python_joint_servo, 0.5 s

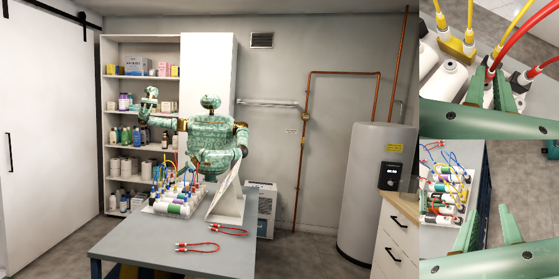R joints 105 76 -43 113 -130 120 -19, 434 -380 487, 73 13 -67, 24 -97 8, 28. L joints 73 12 -72 68 -106 52 -43, 594 -91 127, 23 -76 -61, -95 -30 1, 13. Torso joints 351. Base. Camera 2141 421 642, -96 -20 -17, -21 98 4
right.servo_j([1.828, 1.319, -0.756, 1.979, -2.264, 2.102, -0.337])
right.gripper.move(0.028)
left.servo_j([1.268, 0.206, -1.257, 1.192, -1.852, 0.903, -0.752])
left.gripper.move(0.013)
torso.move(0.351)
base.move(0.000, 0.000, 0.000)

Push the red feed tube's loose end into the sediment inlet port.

right.servo_j([1.827, 1.319, -0.757, 1.978, -2.265, 2.102, -0.337])
left.servo_j([1.240, 0.199, -1.260, 1.173, -1.846, 0.882, -0.774])
left.gripper.move(0.000)
